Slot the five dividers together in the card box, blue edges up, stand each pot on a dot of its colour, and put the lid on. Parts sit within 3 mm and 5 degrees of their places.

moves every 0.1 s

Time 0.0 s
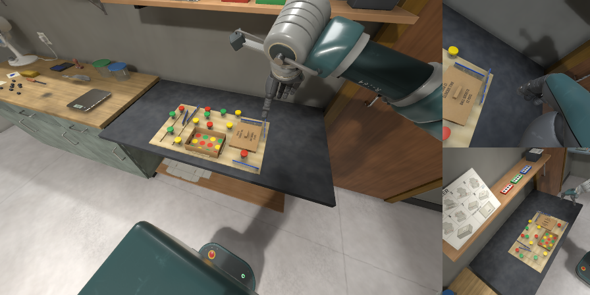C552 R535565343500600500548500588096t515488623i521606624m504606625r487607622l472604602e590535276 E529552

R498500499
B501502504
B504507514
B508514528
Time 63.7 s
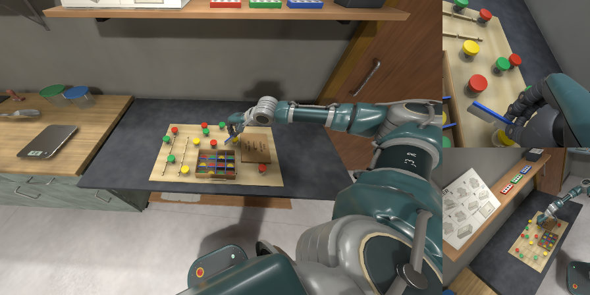C552 R510624367495600504429494570000t515541624i524553625m505554625r490542556l478542551e597554306 E479552

R469499472500479501500e494497508
R469499473500479501500e491499510
R469500472500480501500e491500510
R469500472500480502500e490500511
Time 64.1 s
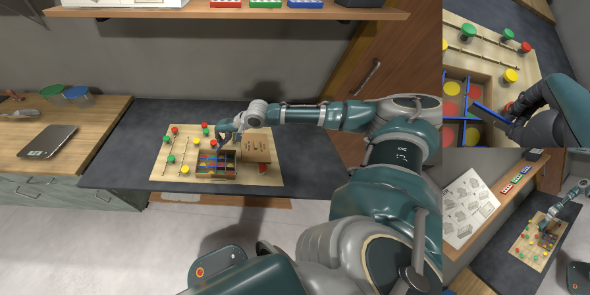C552 R497623356493600503412492546000t515541624i524553625m505554625r490542556l478542551e594554309 E479552

R471500474500480502500e488500512
R474500476500481501500
R477503479500484501500
R479506480500487501500
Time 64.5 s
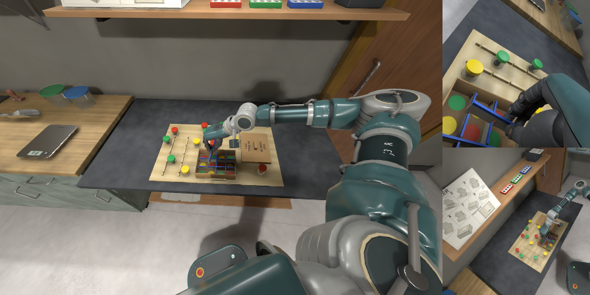C552 R487624347491600501403491523000t515541624i524553625m505554625r490542556l478542551e588554314 E479552

R480512481500491501500
R481514483500494501500
R488511488500497500500
R495504495
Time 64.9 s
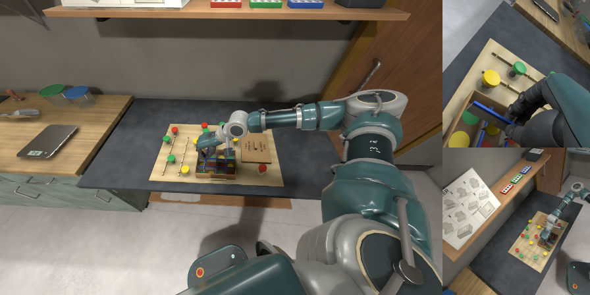C552 R481629342490600501402490515000t515541624i524553625m505554625r490542556l478542551e584556318 E479552

hold
hold
R500502498501497501500i497488494r500501500
R500506499502495501500
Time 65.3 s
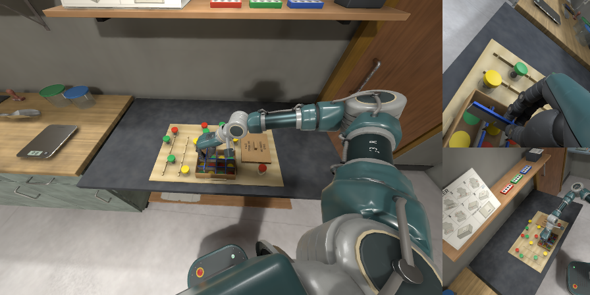C552 R481629341490599501401490514000t515541624i524553625m505554625r490542556l478542551e583557318 E479552

R500509499501496500500
R500511499e497503502
R499512498e497503502
R499512498e497502502
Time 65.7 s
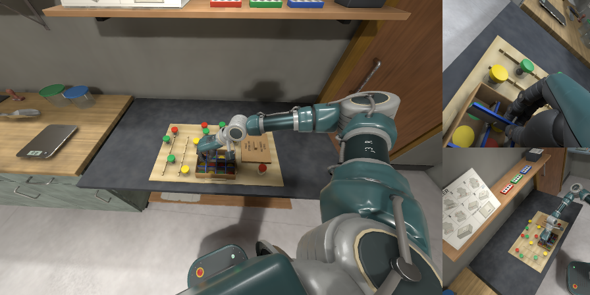C552 R481634342490599502401489510000t515541624i525552625m506554625r490543556l478542551e582558319 E479552

R499512498e498505501
R500514498e498506501
R499514499
R499512499
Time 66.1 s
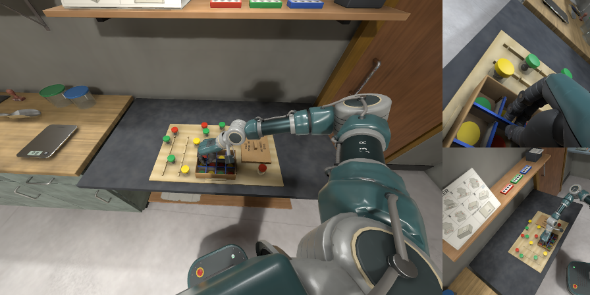C552 R481639342490599502401489510000t515541624i525552625m505554625r490543556l478542551e581560320 E479552

R499508498
R500504499
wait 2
Rt503516494i497491497m500493497
R499500499t501506498i499497499m500498499
Rt500499500i500501500m500501500
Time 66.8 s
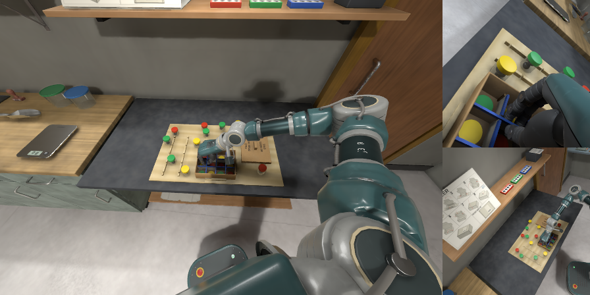C552 R481641342490599502401489510000t515541624i525553625m506554625r490543556l478542551e580561320 E479552

Rt500499500
R500498499t500498500i500502500m500502500
R500495498t500498500i500502500m500502500
R500484498t500494500i500506500m500506500r500499501l500499501
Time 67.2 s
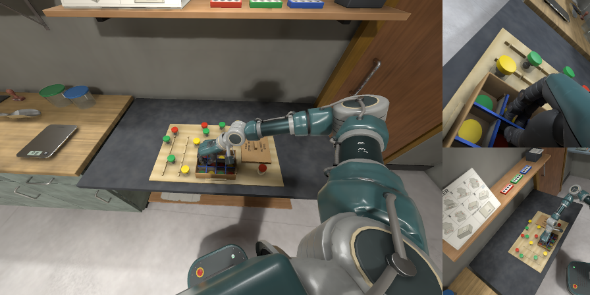C552 R481641342490599501401490510002t515538624i525555625m506556625r490543556l478542551e581561319 E479552

R499474499t500491500i500509500m500508500r500497503
R499469499i499508500r500498506l500499504
R499472498l501499504
R500482498r500500503l501499506
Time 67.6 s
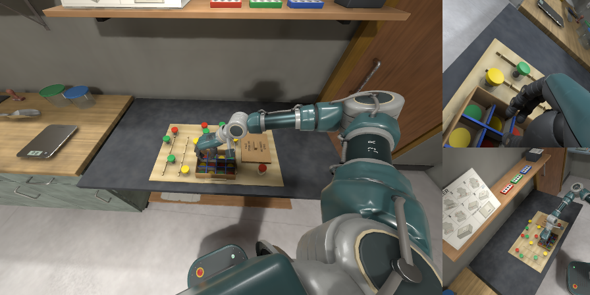C552 R481629342490599502401489510019t515530624i524564625m506564625r490540561l478540554e583557318 E479552

Rr500500502
Rm501500500r500500502l500499504
Rr500500502l500500502
Ri500501500
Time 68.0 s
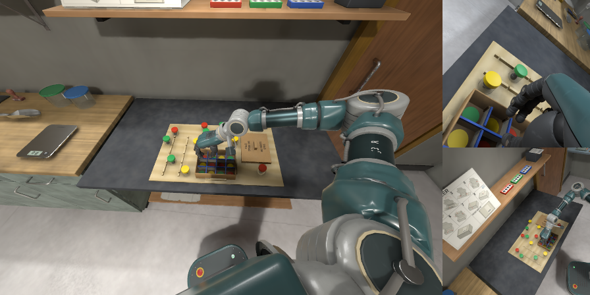C552 R481628342490599502401490510020t515529624i524564625m507565625r490540564l478539559e584556318 E479552

Rt500495501i499507502m499497498r500500501
Rt500483502i498520503m498485486
Rt500469501i494531501m499478467r500500501
Rt501466498i495532497m501483460r500500501
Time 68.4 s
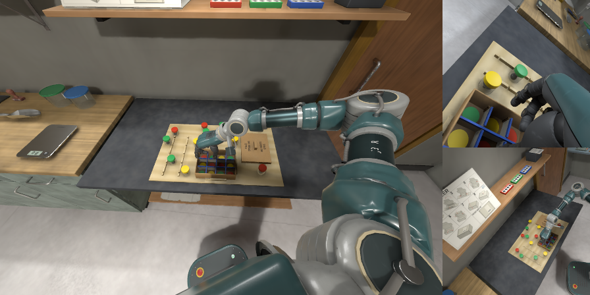C552 R481628342490599502401490510046t515507627i520590628m505545601r490540565l478539559e584556318 E479552

Rt501475496i494522495m501493469r500500501
Ri496510497m501499484
hold
Rm500501496
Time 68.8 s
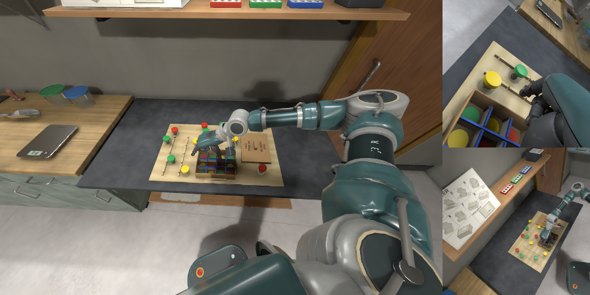C552 R481628342490599502401490510070t515488623i515606624m506542577r490540566l478539559e584556318 E479552

Rm500502497
hold
hold
R502501511501503499500t500511501i500496501
R506502524501507498500t500516502i500491502e497498502
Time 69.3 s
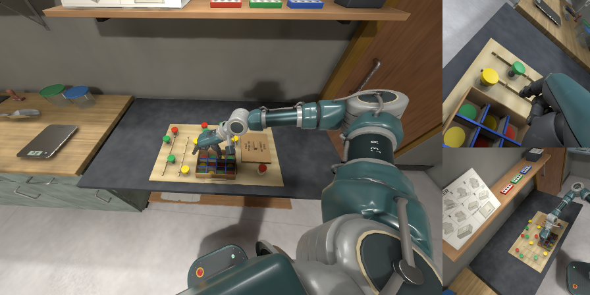C552 R482628345491600503401490513064t515494624i515603625m506544575r490540566l478539559e584556318 E479552

R509503535501511498500t500517501i500489501e496495503
R510503541502513498500t500514500i500487500
R511503544502513497500t500510500i500489500
R512503544502513497500t500505500i500488500
